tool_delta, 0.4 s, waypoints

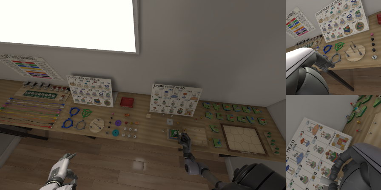R 289 855 166, -62 -2 79, 76 23 60, 0, tips 16 35 109, 21 54 110, 5 45 63, -12 42 57, -28 40 51. L -380 690 -34, 0 100 0, 47 0 -88, 96, tips 15 12 123, 26 -105 124, 5 -106 125, -16 -106 122, -40 -102 103. Base. Head -28 58. Camera 961, 0 85 53, 100 0 0

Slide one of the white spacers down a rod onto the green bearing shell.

R478505500500500500500t501506497i500495497m500500500r500500500l500500500 L500500500
